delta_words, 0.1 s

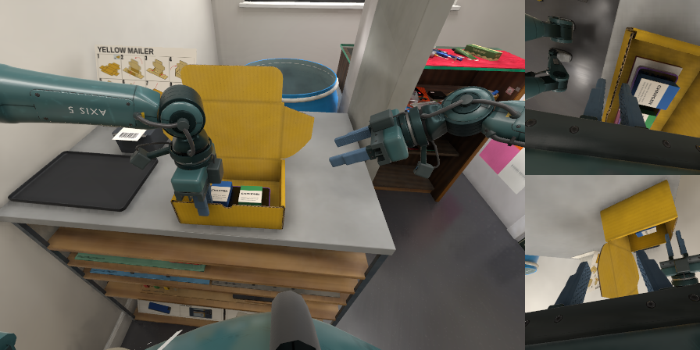R 163 296 395, -76 58 29, -36 -1 -93, 64. L -118 371 309, -1 100 -1, 6 1 100, 20. Base. Head 6 43. Camera 1300, 0 68 73, 100 0 0

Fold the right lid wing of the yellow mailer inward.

R down 14 away 52 ccw 1 L down 12 away 1 tipaway 0 close 20 B500500500 E500500
